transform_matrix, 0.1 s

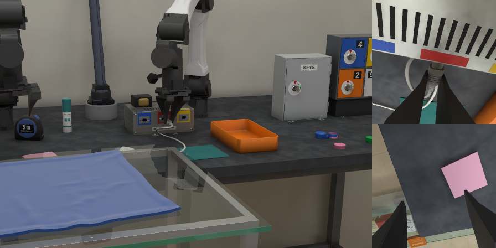R 397 -294 921, -9 4 -100, 3 100 3, 75. L 283 130 850, 16 -2 -99, 0 100 -2, 16. Camera 1872 -383 1263, -91 32 -25, 33 94 2
right matrix: -0.996 0.027 -0.087 0.397 0.024 0.999 0.035 -0.294 0.088 0.033 -0.996 0.921; gripper: 0.075
left matrix: -0.987 -0.002 0.163 0.283 -0.004 1.000 -0.015 0.130 -0.163 -0.016 -0.986 0.850; gripper: 0.016

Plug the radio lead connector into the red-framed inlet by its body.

left matrix: -0.987 -0.002 0.163 0.280 -0.004 1.000 -0.015 0.130 -0.163 -0.016 -0.986 0.850; gripper: 0.006
